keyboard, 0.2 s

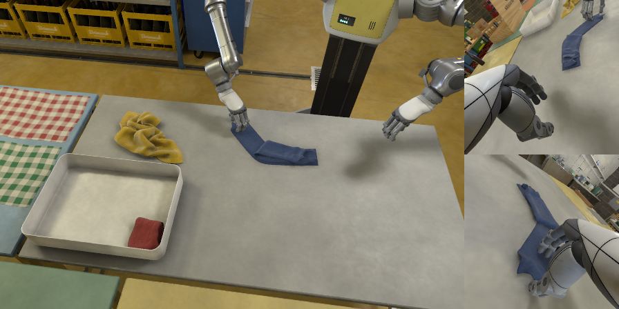R 33 1045 990, 6 99 -11, 56 -12 -82, 53, tips 13 15 134, 25 85 136, 7 85 135, -11 85 131. L 569 890 812, 0 100 1, 90 0 44, 44, tips 14 -21 134, 25 -81 135, 7 -81 135, -11 -82 131. Base. Camera 1065, 1 79 62, 100 -1 0

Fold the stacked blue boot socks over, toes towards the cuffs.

R> d2 s2 x18 index 0 -2 0 middle 0 -2 0 ring 0 -2 0
